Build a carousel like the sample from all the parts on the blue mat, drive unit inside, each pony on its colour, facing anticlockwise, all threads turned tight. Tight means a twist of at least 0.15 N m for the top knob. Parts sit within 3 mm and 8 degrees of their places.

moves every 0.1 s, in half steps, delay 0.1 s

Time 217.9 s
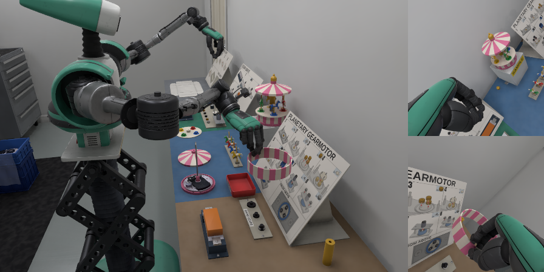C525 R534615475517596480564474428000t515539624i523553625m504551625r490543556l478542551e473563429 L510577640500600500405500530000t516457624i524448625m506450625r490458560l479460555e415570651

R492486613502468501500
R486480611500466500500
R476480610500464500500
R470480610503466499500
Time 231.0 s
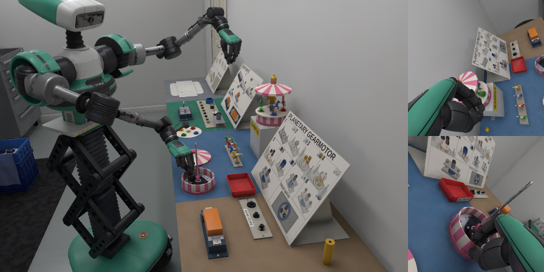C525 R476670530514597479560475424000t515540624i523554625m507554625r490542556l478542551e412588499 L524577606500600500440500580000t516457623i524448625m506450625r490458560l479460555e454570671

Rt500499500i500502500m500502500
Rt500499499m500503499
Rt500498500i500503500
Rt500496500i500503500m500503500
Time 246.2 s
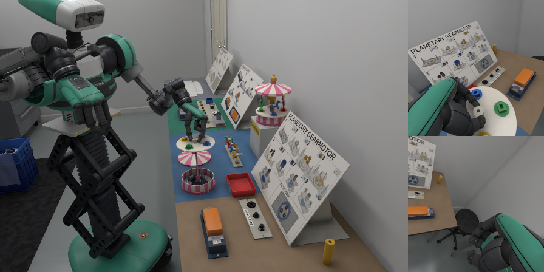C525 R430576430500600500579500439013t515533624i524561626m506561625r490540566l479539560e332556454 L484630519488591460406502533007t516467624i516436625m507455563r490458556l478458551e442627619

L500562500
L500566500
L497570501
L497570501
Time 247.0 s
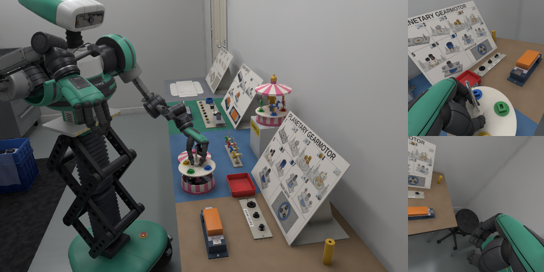C525 R430576430500600500579500439013t515533624i524561626m506561625r490540566l479539560e332556454 L484657519488591460406503533006t516467624i516436625m507455563r490458556l478458551e433632624

L497542501
L500526500
L500512500
hold
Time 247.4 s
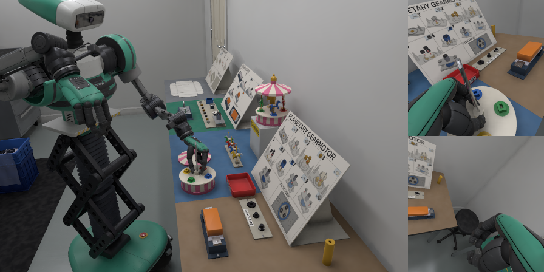C525 R430576430500600500579500439013t515533624i524561626m506561625r490540566l479539560e332556454 L484664519489591460406503533006t516467624i516436625m507455563r490458556l478458551e431633624

hold
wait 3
L498496499
hold
Lt501486495i502517494r500499500
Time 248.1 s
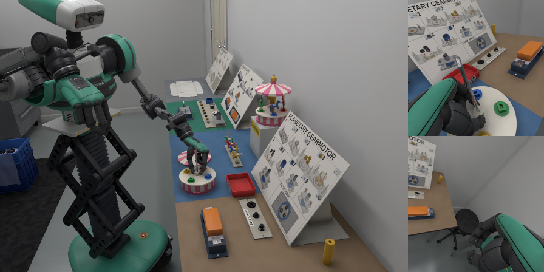C525 R430576430500600500579500439013t515533624i524561626m506561625r490540566l479539560e332556454 L484664519489591460406503533006t516467624i516436625m507455563r490458556l478458551e431633624

hold
hold
Lt501492498i501508498
Lt501500500i500499500r500501500
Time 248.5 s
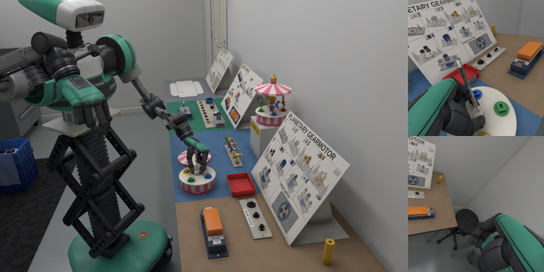C525 R430576430500600500579500439013t515533624i524561626m506561625r490540566l479539560e332556454 L484664519489591460406503533007t515467624i515436625m507455563r490457556l478458551e431633624

Lt500501500i500499500
Lt500501500i500499500
Lt500502500i500499500
Lt500503500i500498500
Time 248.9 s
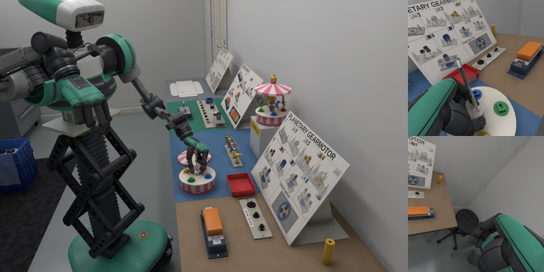C525 R430576430500600500579500439013t515533624i524561626m506561625r490540566l479539560e332556454 L484664519489591460406503533010t515469624i515433625m507455563r490458556l478458551e431633624

Lt500507500i500495500m500502503r500500503l500500502
Li500496500m500500506r500501504l500501503
Li500499500m500500506l501502506
Lt500502500m500500506r500501506
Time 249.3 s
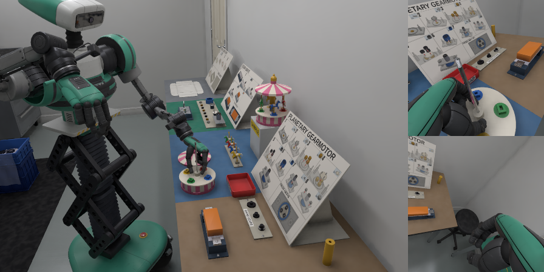C525 R430576430500600500579500439013t515533624i524561626m506561625r490540566l479539560e332556454 L484664519489591460406503533018t515475624i515429625m507456567r490459559l478459553e431633624

Li500501500m500500502l500500503
Lm499500502r500500504l500500502
Lm499500502l500500502
Lr500500502
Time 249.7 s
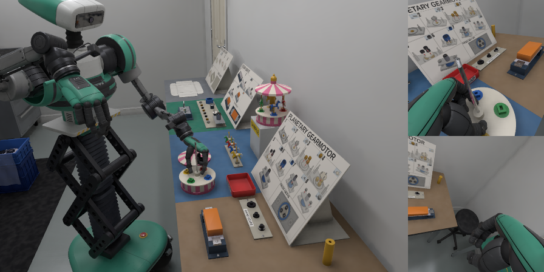C525 R430576430500600500579500439013t515533624i524561626m506561625r490540566l479539560e332556454 L484664519489591460406503533018t515476624i515430625m506456572r490460565l478460559e431633624

Lm500500502
L501486503m500500502l500501501
L501464504
L506438515500502500500e522488511
L513424532500506500500e530482525
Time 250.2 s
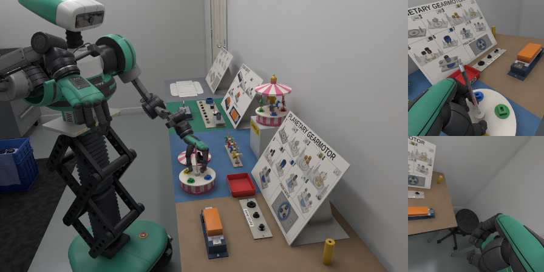C525 R430576430500600500579500439013t515533624i524561626m506561625r490540566l479539560e332556454 L484659520488591460406503533018t515476624i515430625m506457574r490460566l478461560e433632625

L513434536e527482526
L508466521502504501500e514490515
hold
hold
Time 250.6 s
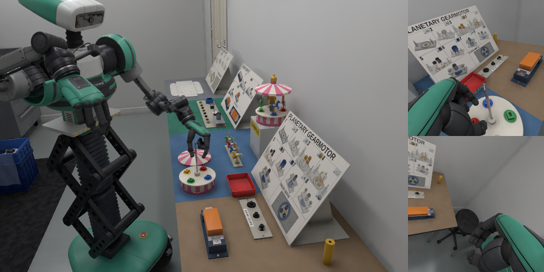C525 R430576430500600500579500439013t515533624i524561626m506561625r490540566l479539560e332556455 L486649525487591461407503536018t515476624i515430625m506457574r490460566l478461560e437630629

hold
hold
Lt500502500i500498500m500500501
Lt500509502i501490502m500499512
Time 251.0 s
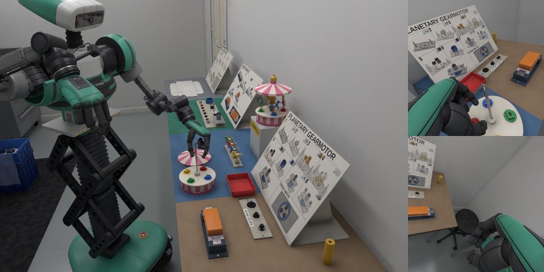C525 R430576430500600500579500439013t515533624i524561626m506561625r490540566l479539560e332556454 L486649525487591461407502536019t515477624i515429625m506457574r490460566l478461560e437630629

Lt500521502i503479502m499489532
Lt500529499i505475500m498460546
Lt500525497i507477497m498442537
Lt500516497i506485497m501457518
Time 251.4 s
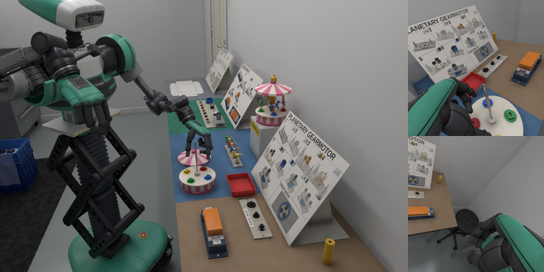C525 R430576430500600500579500439013t515533624i524561626m506561625r490540566l479539560e332556454 L486649525487591461407502536078t515504625i520402626m504421623r490460566l478461560e437630629

Lm502476502
Lm502489499
Lt500501500
L506498508501504498500t500492501i500504501m500506500
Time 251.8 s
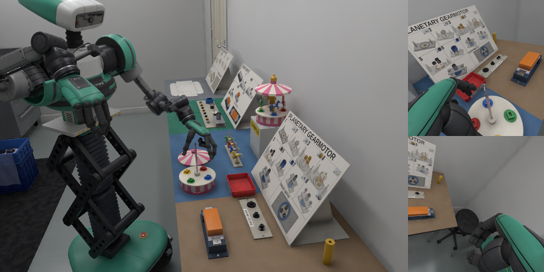C525 R430576430500600500579500439013t515533624i524561626m506561625r490540566l479539560e332556454 L486649525487591461407502536096t515512623i524394624m506395625r490460566l478461560e437630629

L523494533503518497500t500486501i500509501m500513500
L542488558508530496500i500512501m500512500
L552488572508538494500t500490501i500512500m500512500
L553492574506540494500i500511499m500512500
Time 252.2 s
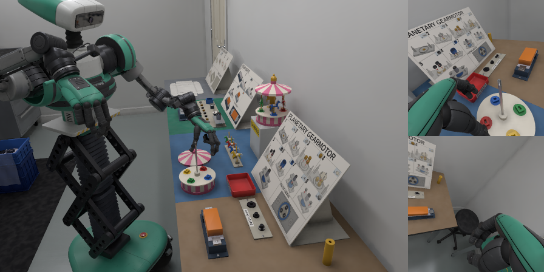C525 R430576430500600500579500439013t515533624i524561626m506561625r490540566l479539560e332556454 L493647535484593467415503552075t515498626i524407626m506409625r490460566l478461560e442625637

L555494577506540494500i500511500m500512500
L554496579507540492500t500499498i500512500m500512500
L555496577507540492500t500494499i500513500m500512500
L553498576507540492500t500491499i500512500m500512500
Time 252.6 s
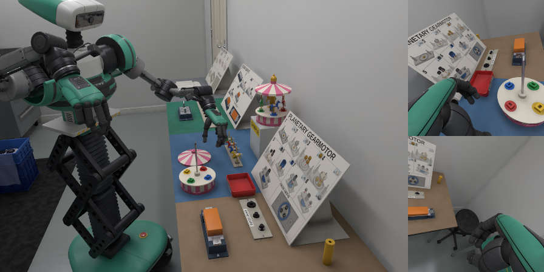C525 R430576430500600500579500439013t515533624i524561626m506561625r490540566l479539560e332556454 L504647551481595477433505574055t515494625i524423625m506425625r490460566l478461560e447617647

L551500574507540492500t500490500i500511500m500505500
L550504573505540491500t500489500i500505500m500505500
L549504569505538491500t500489500i500504500
L547506568505538491500t500489500
